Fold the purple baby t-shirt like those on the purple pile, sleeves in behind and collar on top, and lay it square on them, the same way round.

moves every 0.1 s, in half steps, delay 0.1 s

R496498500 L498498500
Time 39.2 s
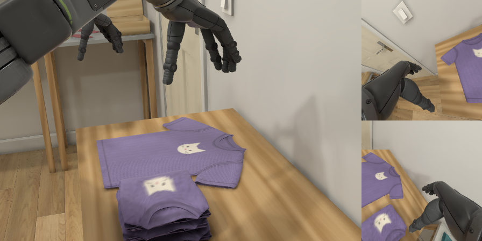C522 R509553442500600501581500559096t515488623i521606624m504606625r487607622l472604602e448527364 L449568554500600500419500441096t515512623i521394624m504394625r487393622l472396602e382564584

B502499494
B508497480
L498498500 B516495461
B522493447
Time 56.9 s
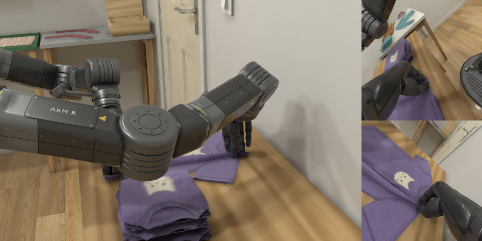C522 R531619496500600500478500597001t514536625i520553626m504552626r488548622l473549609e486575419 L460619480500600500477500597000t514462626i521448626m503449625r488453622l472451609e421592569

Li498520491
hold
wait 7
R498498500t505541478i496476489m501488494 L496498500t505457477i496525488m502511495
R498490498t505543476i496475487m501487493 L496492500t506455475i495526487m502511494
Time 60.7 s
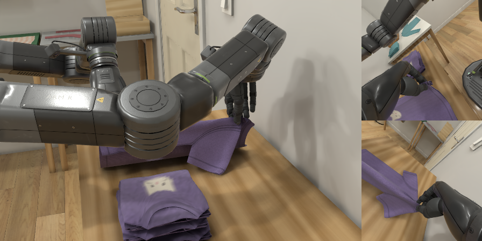C522 R532594491500600500478500597001t515537625i521553626m501552625r488548622l473549609e488564415 L461593474500600500477500597000t516463626i522449626m508449626r488453622l472451609e431579563

R500456486 L500458488
R500456488 L500456486
R500454486 L500454486
R500454486 L500454486
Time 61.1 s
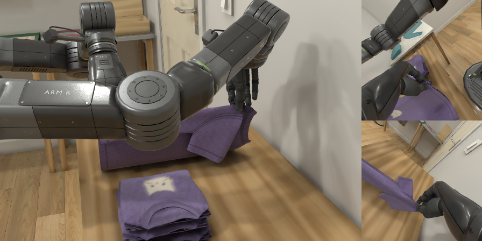C522 R533585488500600500478500597001t515537625i521553626m501552625r488548622l473549609e489560415 L462585471500600500477500597000t516463626i522449626m508449626r488453622l472451609e435573560

R500452484 L500452486
R500450484 L500452484
R500450484 L500452484
R500450486e498466504 L500450484
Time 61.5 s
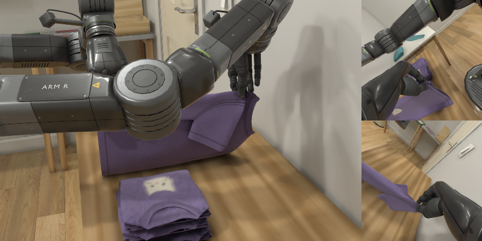C522 R534576484500600500478500597001t515537625i521553626m501552625r488548622l473549609e489555414 L462576468500600500477500597000t516463626i522449626m508449626r488453622l472451609e438567556

R500450486 L500450486
R500450486 L500450486
R500452486 L500454486
R500452486 L500452486
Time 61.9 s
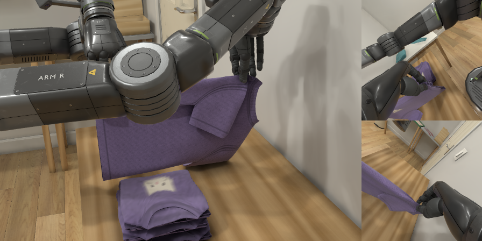C522 R534566481499600500478500597001t515537625i521553626m501552625r488548622l473549609e488549415 L463566465500600500477500597000t516463626i522449626m508449626r488453622l472451609e440560552

R500454486 L500454486e507460482
R500454486 L500454486e502450490
R500456488 L500456488e498442496
R500458488 L498458488e496442498
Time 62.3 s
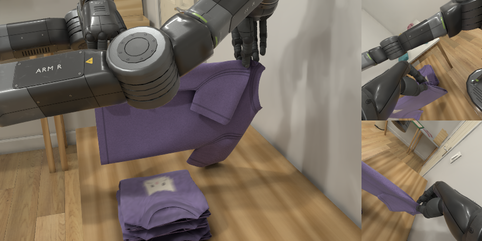C522 R535557478499600500478500597001t515537625i521553626m501552625r488548622l473549609e488544416 L464557462500600500477500597000t516463626i522449626m508449626r488453622l472451609e441551549

R500460488 L500462488e494444498
R500462490 L500464488e492444496
R498464490 L500466490e490448498
R498470492 L498468492e490456498
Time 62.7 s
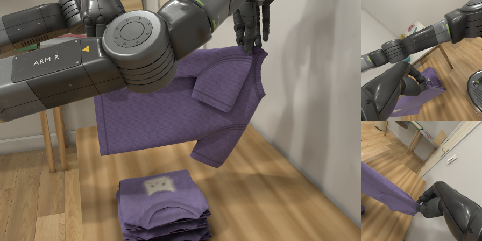C522 R536550476499600500478500597001t515537625i521553626m501552625r488548622l473549609e487538418 L465550459500600500477500597000t516463626i522449626m508449626r488453622l472451609e440540548

R498474492 L498472494e492466496
R498482496 L498482496
hold
R496498502
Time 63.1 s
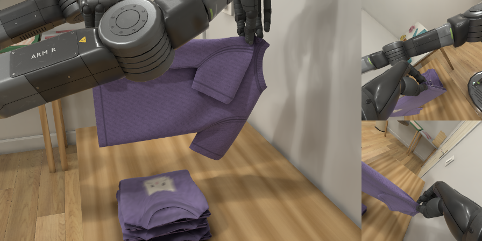C522 R536546474499600500478500597001t515537625i521553626m501552625r488548622l473549609e486534420 L465545458500600500477500597000t516463626i522449626m508449626r488453622l472451609e438532547

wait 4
L496498502
R496498502
hold
L496496502
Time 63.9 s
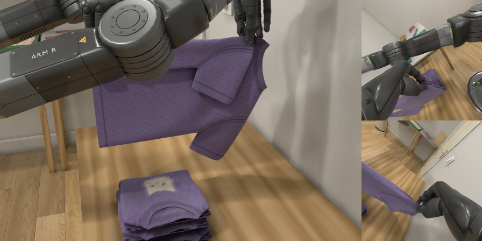C522 R536546474500600500478500597001t515537625i521553626m501552625r488548622l473549609e486534420 L465546458500600500477500597000t516463626i522449626m508449626r488453622l472451609e439532547

hold
hold
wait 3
R498502488 L498502488e498488494
R501506476 L503506476e496480490
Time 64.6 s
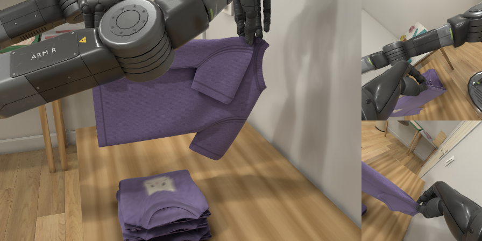C522 R536546474500600500478500597001t515537625i521553626m501552625r488548622l473549609e486534420 L465545458500600500477500597000t516463626i522449626m508449626r488453622l472451609e438532547

R503508468 L503510468e496474484
R505510468 L503512468e496474484
R503510474 L503512474e496478484
R501512478 L503512480e498486486
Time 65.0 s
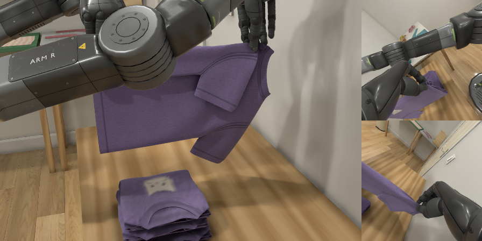C522 R537548468500600500478500597001t515537625i521553626m501552625r488548622l473549609e486536416 L466548452500600500477500597000t516462626i522449626m508449626r487453622l472451609e438527545

R500514484 L500514484e500492488
R500516490 L500514490e500496494
R496516500 L498516500e496492504
R494516510 L494518510e494496516
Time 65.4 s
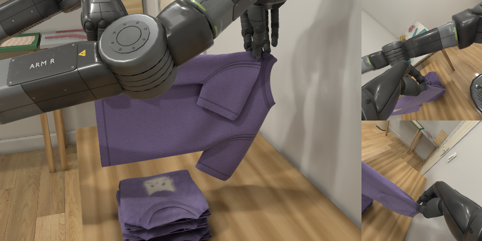C522 R538552465500600500478500597001t515537625i521553626m501552625r488548622l473549609e487538412 L467551449500600500477500597000t516462626i522449626m508449626r488453622l472451609e437525543

R491518524 L491518524e489492526
R489518534 L489518534e489500534
R489512538 L489512538e489502536
R489512538 L489512538
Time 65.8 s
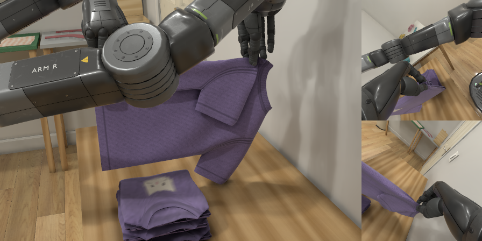C522 R537556470500600500478500597001t515537625i521553626m501552625r488548622l473549609e487542412 L466555453500600500477500597000t516462626i522449626m508449626r488453622l472451609e435523548

R489506536 L489506536
R487508536 L487510536
R489506536 L489506536
R489506536 L491506536
